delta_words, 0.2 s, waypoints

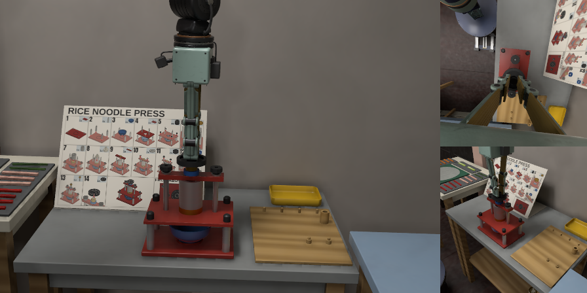R -55 392 1252, 0 100 0, 5 0 100, 22. Camera 1406, 1 30 96, 100 -3 0

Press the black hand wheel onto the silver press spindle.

R right 0 tipaway 0 open 18
